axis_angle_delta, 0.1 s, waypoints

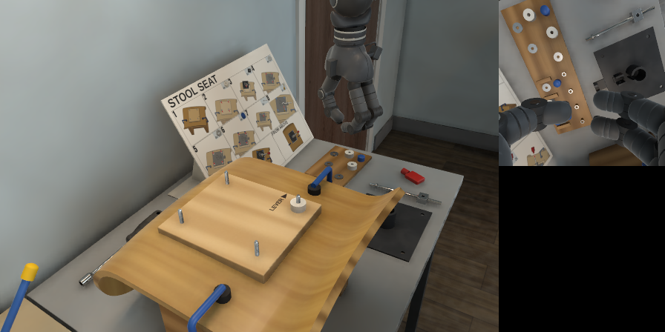R 195 -836 191, 0 1 -100, -21 98 1, 21, tips 0 -22 159, 15 21 160, -15 21 160. Base. Camera 601 -107 625, -21 -81 -54, -95 29 -7

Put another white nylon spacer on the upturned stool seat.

position: -3.4 -4.0 -5.3; rotation: -0.61 0.43 -0.66 0.9; thumb: 0.0 0.0 0.0; index: 0.0 0.1 0.1; middle: 0.0 0.0 0.0
base: 0.0 0.0 0.0
